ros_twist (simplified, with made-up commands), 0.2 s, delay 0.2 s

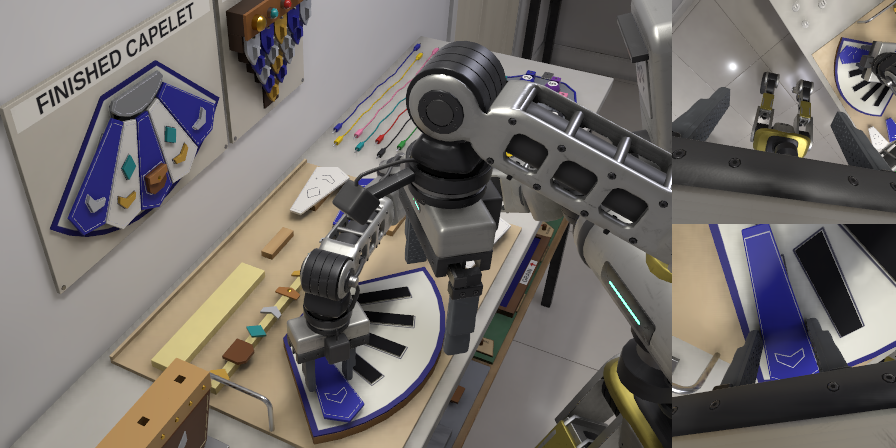R 439 -184 870, 0 1 -100, -99 -17 0, 49. L 393 95 1299, 0 0 -100, 0 -100 0, 110. Base. Camera 587 583 1800, -16 -76 -63, -98 21 0

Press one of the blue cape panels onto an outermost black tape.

right_twist: {linear: {x: -0.001, y: -0.003, z: 0.002}, angular: {x: 0.00, y: 0.00, z: 0.00}}
right_gripper: {position: 0.065}
left_twist: {linear: {x: 0.000, y: 0.000, z: 0.000}, angular: {x: 0.00, y: 0.00, z: 0.00}}
left_gripper: {position: 0.110}
cmd_vel: {linear: {x: 0.000, y: 0.000}, angular: {z: 0.00}}
